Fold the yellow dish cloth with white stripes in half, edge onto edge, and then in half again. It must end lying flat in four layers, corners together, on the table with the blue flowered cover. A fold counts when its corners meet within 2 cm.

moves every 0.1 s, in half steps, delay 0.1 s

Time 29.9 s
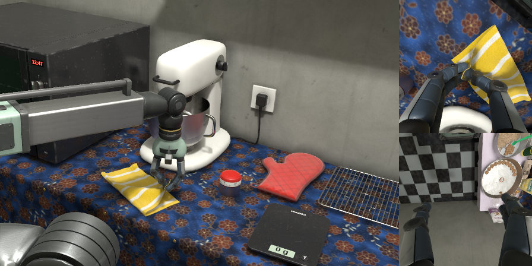C525 R475622318500600500548500588126t500425646i512574647m488574647e451568322 L486669521500600500400500506000t500508646i512496646m488496646e465606506

L513538502t500497498i500502499m500501499
L512520499t500501499i500496500m500496500
L509506495t500505500i500492500m500492500
L509502495t500505500i500492500
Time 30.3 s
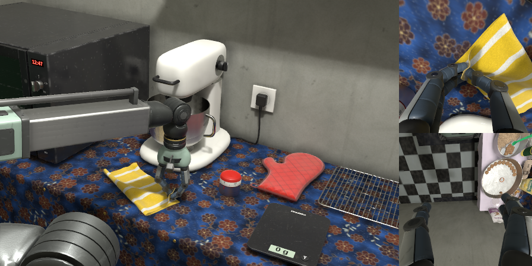C525 R475622318500600500548500588126t500425646i512574647m488574647e451568322 L489675522499600500401499516000t500509645i512495646m488494646e469612507

L507500496t500508500i500491500m500491500
L510500497
L508500498t500506500i500494500m500493500
L508500498
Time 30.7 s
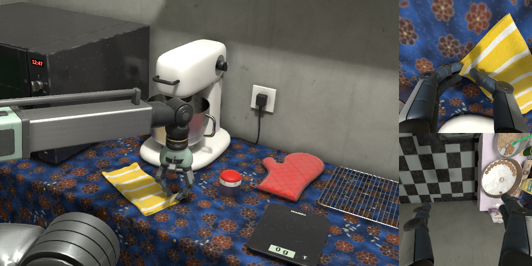C525 R475622318500600500548500588126t500425646i512574647m488574647e451568322 L490675521500600500401500516014t500516645i512485646m488485646e470612507

hold
hold
hold
hold
L508484498501502498500t500512500i500487500m500488500
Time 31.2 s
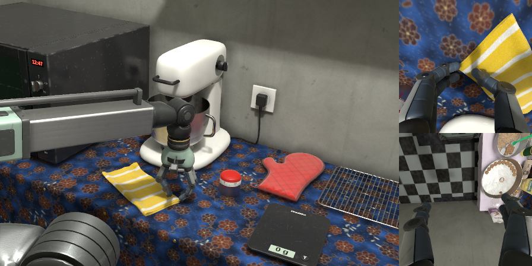C525 R475622318500600500548500588126t500425646i512574647m488574647e451568322 L491675521500600500401500516020t500519645i512482646m488482646e471612506

L513468496501498498500t500513500m500487500
L512450497501478498500i500489500
L501446498500454500500m500495500
L494450500500436500500
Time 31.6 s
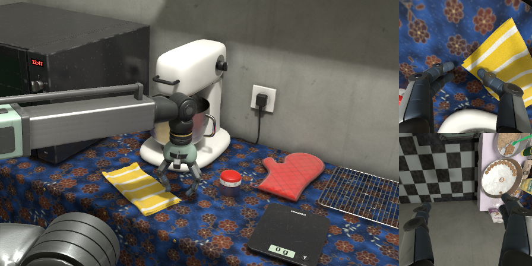C525 R475622318500600500548500588126t500425646i512574647m488574647e451568322 L493669521501600500401501510044t500531645i512470646m488470646e472609506

L489462499500428500500i500499500
L487476499500426500500
L485488498500426500500
L481496493500426500500
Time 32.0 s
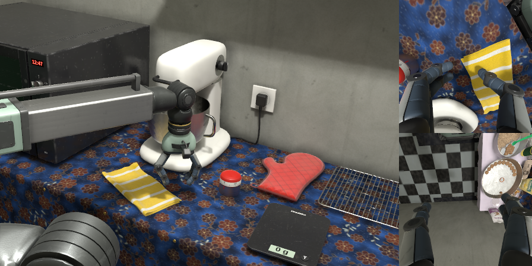C525 R475622318500600500548500588126t500425646i512574647m488574647e451568322 L491663521500600500405500470046t500532645i512469646m488469646e471602506

L478498490499426498500
L475500484499424498500
L473500485499424498500
L475502484498424501500
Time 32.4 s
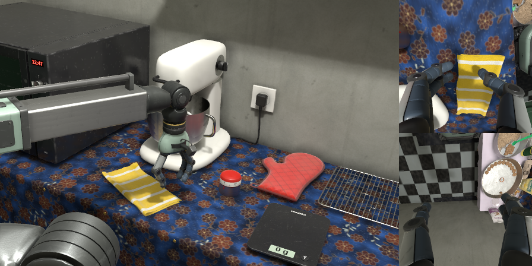C525 R475622318500600500548500588126t500425646i512574647m488574647e451568322 L488663520501600500426501433046t500532645i512469646m488469646e467602505

L477502486498426501500
L480502487500426500500
L480502487500426500500
L482504488502426501500
